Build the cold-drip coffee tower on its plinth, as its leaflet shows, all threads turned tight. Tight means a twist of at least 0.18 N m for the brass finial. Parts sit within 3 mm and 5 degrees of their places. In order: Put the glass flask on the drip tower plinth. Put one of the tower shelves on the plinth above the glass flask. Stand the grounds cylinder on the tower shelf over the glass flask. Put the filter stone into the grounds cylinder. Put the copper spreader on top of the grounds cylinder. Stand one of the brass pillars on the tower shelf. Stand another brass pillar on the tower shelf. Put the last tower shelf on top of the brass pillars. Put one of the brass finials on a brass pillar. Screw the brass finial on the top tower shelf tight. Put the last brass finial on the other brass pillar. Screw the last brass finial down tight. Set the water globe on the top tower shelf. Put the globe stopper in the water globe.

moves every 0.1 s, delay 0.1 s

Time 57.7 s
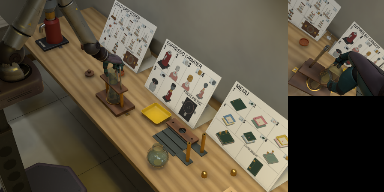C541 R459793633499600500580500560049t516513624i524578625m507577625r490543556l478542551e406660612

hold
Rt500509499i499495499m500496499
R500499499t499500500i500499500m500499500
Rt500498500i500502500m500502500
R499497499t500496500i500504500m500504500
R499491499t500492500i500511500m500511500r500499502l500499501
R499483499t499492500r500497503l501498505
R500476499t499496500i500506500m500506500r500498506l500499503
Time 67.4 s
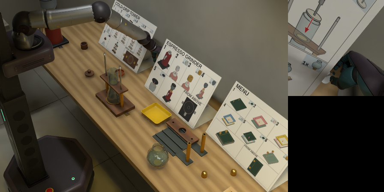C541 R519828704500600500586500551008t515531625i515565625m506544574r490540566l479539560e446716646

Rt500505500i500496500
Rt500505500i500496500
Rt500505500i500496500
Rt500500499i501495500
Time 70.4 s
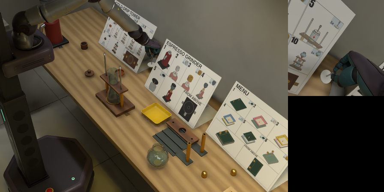C541 R508812695500600500586500551000t515538624i516559625m507545563r490543556l478542551e440692649

R470482474e480467516
R463475467e476460509
R460468461500499500500e473456497
R459464457500498500500
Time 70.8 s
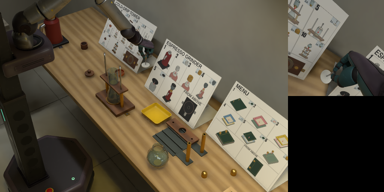C541 R498806686500600500586500551000t515538624i516559625m507545563r490543556l478542551e433681654

R461461456
R462459456500498500500
R464458456500497500500
R465457456
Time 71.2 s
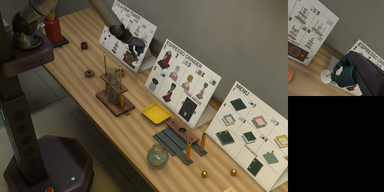C541 R486793672501600500585499553000t515538624i516559625m507545563r490543556l478542551e423666647

R466456456500497500500e457464459
R466456456500497500500e453466470
R466457456500497501500
R465458455500497501500
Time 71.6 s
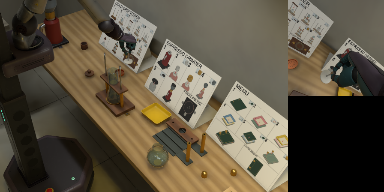C541 R475778657502600501583498556000t515538624i516559625m507545563r490543556l478542551e410653634

R465463453500497501500
R465469453500497500500
R468481456500497500500
R474496463
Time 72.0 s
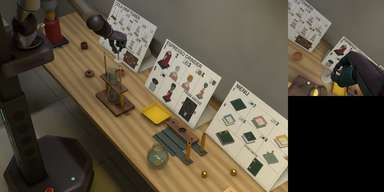C541 R464766642502600501581498558000t515538624i516559625m507545563r490543556l478542551e393645631

R481510473
R489519484500499501500
R494519492
hold
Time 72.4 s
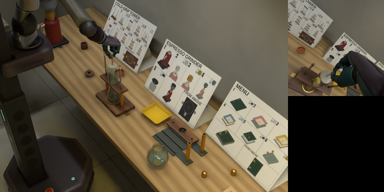C541 R458769633502600501580498560000t515538624i516559625m507545563r490543556l478542551e391644628

hold
hold
hold
R500503499500500499500
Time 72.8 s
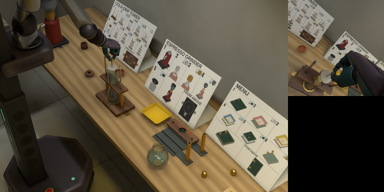C541 R458771633501600501580498560000t515538624i516559625m507545563r490543556l478542551e394645627

R500507498501500498500
R500510498
R499512499501500498500
R499515500
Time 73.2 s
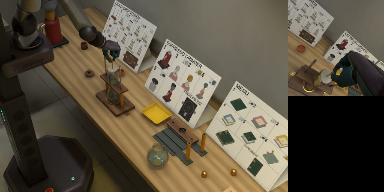C541 R458774632503600502580497560000t515538624i516559625m507545563r490543556l478542551e396646625

R499518500e515510488
R499521500
R499524499
R499525500
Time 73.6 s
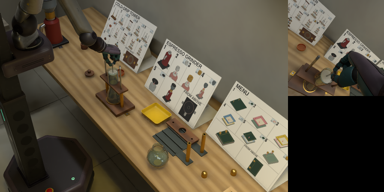C541 R458780633504600502580496560000t515538624i516559625m507545563r490543556l478542551e400649622

R499526500
R500524500
R499522499
R499514499
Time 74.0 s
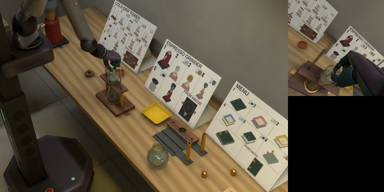C541 R458789633504600502580496560000t515538624i516559625m507545563r490543556l478542551e408654619

hold
R499501500
hold
R499500500
hold
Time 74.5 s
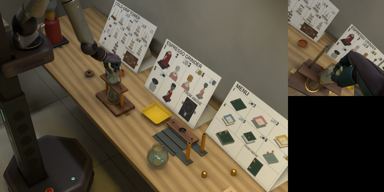C541 R458791632504600502580496560000t515538624i516559625m507545563r490543556l478542551e411657618

Rt501507498i501493498
R499499500t501500500i500499500
R499498500t500498500i500502500
R499497500t500498500i500502500
R499493500
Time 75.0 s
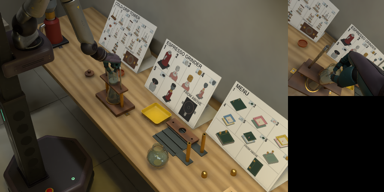C541 R458791632504600502580496560001t515536624i516560626m507545563r490543556l478542551e411657618

R499487500
R499480500
R499474500t500498500i500499500m500501503r500499502l500500502
R499476500t500497500m500498507r500498506l500499503
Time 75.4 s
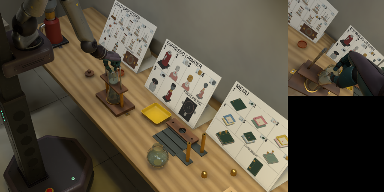C541 R458788633504600502580496560003t515535624i516562625m507545563r490543556l478542551e408655619

Ri499500500m500499505r500498504
Rm500499507r500498507l501498505
Rm499500505l500499503
Rm499500505r500499505l500500503
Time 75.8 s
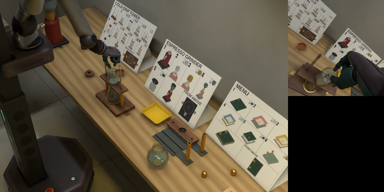C541 R458782633504600502580496560005t515532624i515561625m507544569r490541561l478540555e403651621

Rl500500502
Rm500500501r500500501
Rt500495501i500507501m500500504l501499502
Rt499482503i502521503m499505523
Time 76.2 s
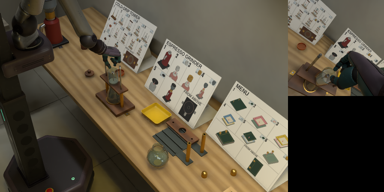C541 R458782633504600502580496560005t515532624i515562626m506544574r490540566l478540558e403651621

Rt500467501i505533501m498528544
Rt500463498i507533498m499551544
Rt501471496i505524496m501552528
Rt500484497i504513497m502538509
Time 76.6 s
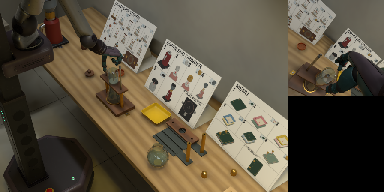C541 R458782633504600502580496560074t515498625i521597626m505578622r490540566l479539559e403651621

Rm502519501
hold
R500498500t500505501i501493501m500497499
R503491503m500496499
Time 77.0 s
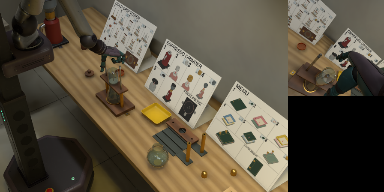C541 R458782633504600502580496560096t515488623i523605624m507606626r490540566l479539559e403651621

R509484507500501500500t500507501m500496500
R521486516500503501500t500504501i500499500
R532495525500504501500t500508502i500497501m500496501r500500499l500500499
R539508535500505501500t500501500i499500500m500497500r500501500l500500501
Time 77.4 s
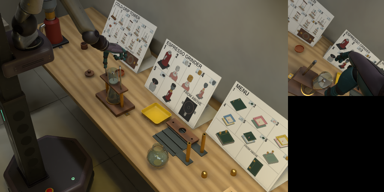C541 R463778636503600502581496558090t515495624i524598625m507601625r490540566l479539559e401649623

R539518542500506501500l500500501
R529523548500507500500i500502499r500500501l500500501
R517525552499507500500
R503525556499507500500
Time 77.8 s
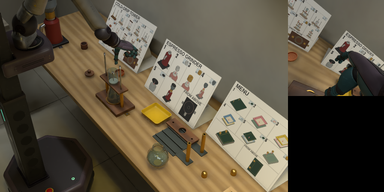C541 R474784650502600502585497553087t515496624i523598625m506598625r490540566l479539560e410654628

R494525557499506501500
R486525558499506500500
R482526557499506500500
R479529555499506500500
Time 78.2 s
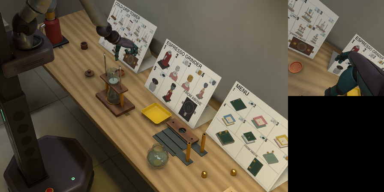C541 R472793669501600501588499547088t515496624i524599625m506598625r490540566l479539560e416659646

R479533552499506500500
R481540546500505500500
R483547540500505500500
R487554532500504500500
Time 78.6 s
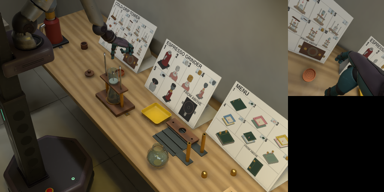C541 R466804686500600500591500541088t515496624i524599625m506598625r490540566l479539560e415667670

R490558525e506556552
R493557516500502500500e508556541
R495553510e509552530
R497542504
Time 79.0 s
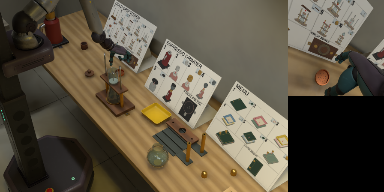C541 R463821694500600500592500538088t515496624i524599625m506598625r490540566l479539560e417684688

R498532501
R499518500
hold
hold
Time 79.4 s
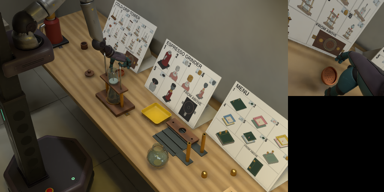C541 R462834695500600500593500538088t515496624i524599625m506598625r490540566l479539560e419696693

R499500499
hold
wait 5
R501507498t500505500i500494500m500495500
R501514498
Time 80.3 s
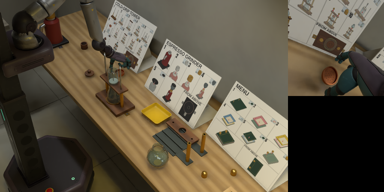C541 R462834695500600500593500538087t515496624i524598625m506598625r490540566l479539560e420697693

R500518498t500505500i500494500m500495500
R500516499t500505500i500494500m500495500
R499510499t500505500i500493500m500495500
Rt500505500i500494500m500495500
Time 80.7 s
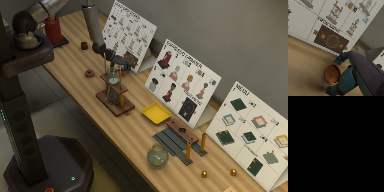C541 R462839695500600500593500538073t515502624i524590625m506591625r490540566l479539560e421702694

Rt500505500i500494500m500495500
Rt500505500i500494500m500495500
Rt500505500i500494500m500495500
Rt500504500i500495500m500495500
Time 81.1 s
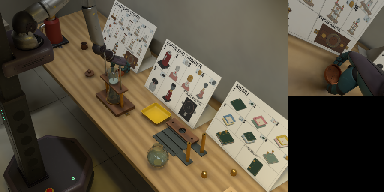C541 R462840695500600500593500538060t515508624i524582625m506585625r490540566l479539560e421703694

R500500499t500504500i500495500m500495500
Rt500499500i500500501m500495500
Rt500499500i500501500m500495500
Rm500495500
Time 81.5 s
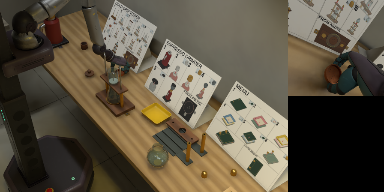C541 R462840695500600500593500538055t515510624i524580626m506579625r490540566l479539560e421703694

Rt500501500i500499500m500499500
Rt500507500i500497500m500498499r500500499l500500499
Rt500513500i499494500m500496499r500500497l501500497
Rt501516498i499493499m500494498
Rm500493498r500500497
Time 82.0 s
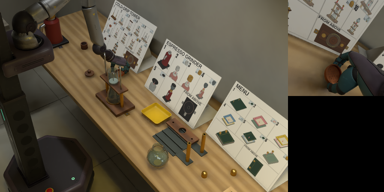C541 R462840695500600500593500538052t515511625i524579626m506578625r490540565l479539558e421703694

Rt501515498i500491499m500491498r500500497l501500497
R500494500r500500497
R499485499r500500497
R500472498i499492499m500492499r500500497l500500498
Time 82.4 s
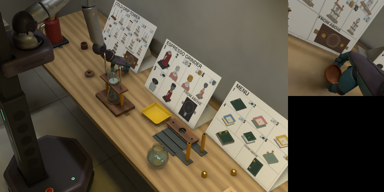C541 R462840695500600500593500538051t515512624i524578625m506577625r490540561l479539555e421703694

R501459494
R505449487500499500500r500501497l500500498
R509443477500498500500
R512442467500497500500
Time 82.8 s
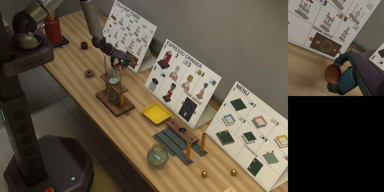C541 R463826693500600500592500538051t515512624i524578625m507577626r491540558l479539553e419692690

R515445459500496500500r499501499l500501499
R517450452500495500500
R519455447500494500500
R520458443500494500500r500501499l500501499
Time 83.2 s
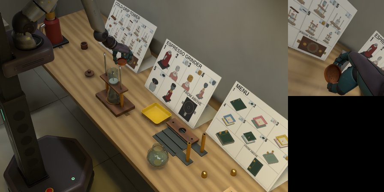C541 R468808680501600500591500542051t515512624i524578625m507577626r490541557l479540552e420674673

R518460442500494500500
R514461442500494501500e490472421
R509461443500493500500
R501461445500493500500
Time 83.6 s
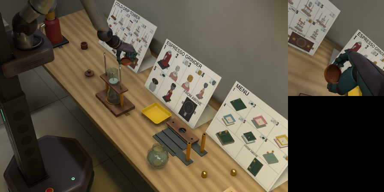C541 R474797664500600500588500548051t515512624i524578625m507577626r490542556l478541551e420663647

R492461447500493500500
R480463451500494500500
R468466456500494500500
R461475463500494501500
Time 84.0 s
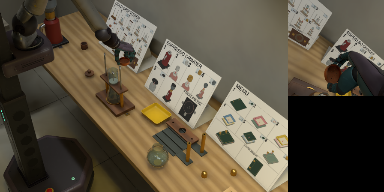C541 R472783644501600500584499555051t515512624i524578625m507577626r490542556l478541551e411655627

R461489470500494501500
R469503478
R481515486
R490517493
